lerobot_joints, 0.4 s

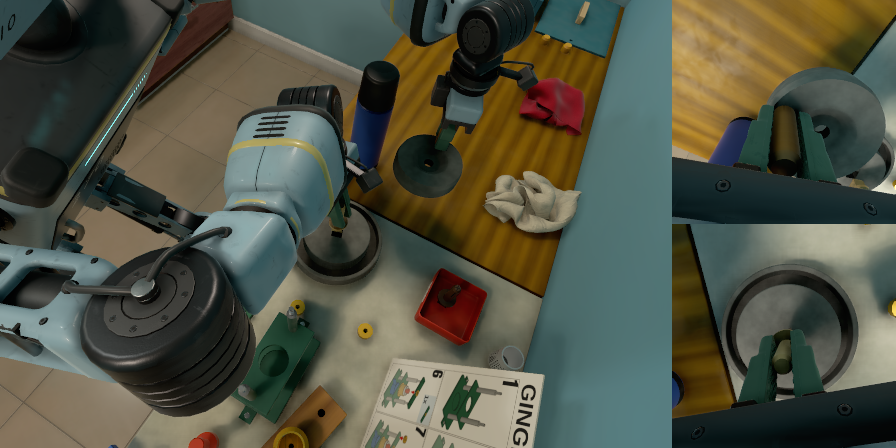R joints 140 7 -103 100 -93 82 -71, 499 16 111, 29 -10 -95, -29 -96 1, 14. L joints 134 24 -92 65 97 -96 41, 645 182 169, 0 1 -100, -1 -100 -1, 20. Torso joints 299. Base. Camera 512 -309 665, -3 48 -87, 98 20 8
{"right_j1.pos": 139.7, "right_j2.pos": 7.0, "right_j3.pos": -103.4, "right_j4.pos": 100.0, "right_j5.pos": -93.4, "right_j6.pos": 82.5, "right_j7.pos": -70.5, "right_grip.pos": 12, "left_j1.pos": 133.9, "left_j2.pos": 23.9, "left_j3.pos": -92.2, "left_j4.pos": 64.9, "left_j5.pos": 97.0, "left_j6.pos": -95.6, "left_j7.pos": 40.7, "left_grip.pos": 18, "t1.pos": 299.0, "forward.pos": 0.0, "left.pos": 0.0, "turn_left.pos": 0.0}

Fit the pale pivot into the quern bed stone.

{"right_j1.pos": 139.2, "right_j2.pos": 6.9, "right_j3.pos": -103.8, "right_j4.pos": 100.1, "right_j5.pos": -94.0, "right_j6.pos": 82.1, "right_j7.pos": -70.3, "right_grip.pos": 0, "left_j1.pos": 134.1, "left_j2.pos": 24.1, "left_j3.pos": -91.6, "left_j4.pos": 64.7, "left_j5.pos": 97.7, "left_j6.pos": -95.9, "left_j7.pos": 40.5, "left_grip.pos": 0, "t1.pos": 299.2, "forward.pos": 0.0, "left.pos": 0.0, "turn_left.pos": 0.0}
